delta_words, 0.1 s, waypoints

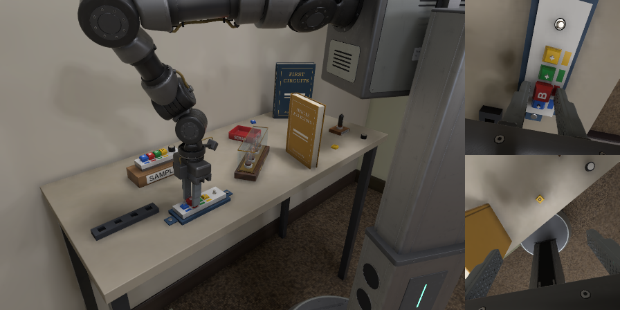R 410 258 1080, 0 100 0, 97 0 23, 110. L -112 498 707, -6 100 -4, 66 1 -76, 32. Camera 541, 0 46 89, 100 0 0

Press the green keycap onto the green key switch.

R right 0 tipaway 0 L down 1 tipright 1
